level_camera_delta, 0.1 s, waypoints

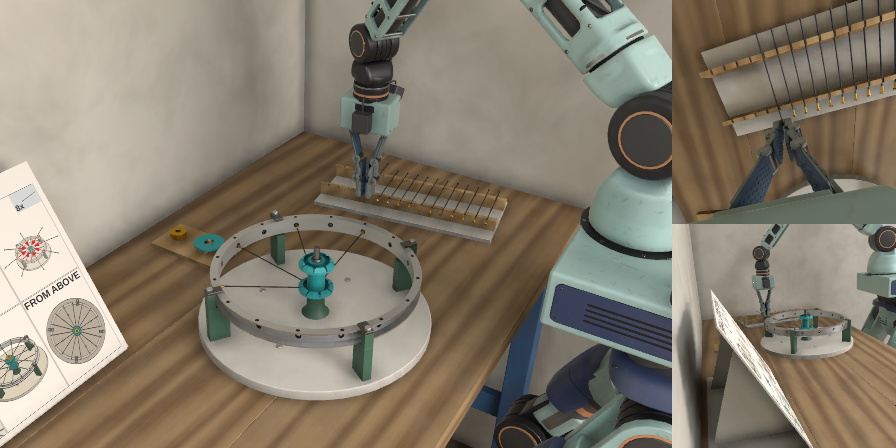R 77 692 1298, 0 100 0, 93 0 -38, 5. Base. Camera 752, 2 51 86, 100 -3 0

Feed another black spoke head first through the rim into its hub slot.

R484470471500501500495
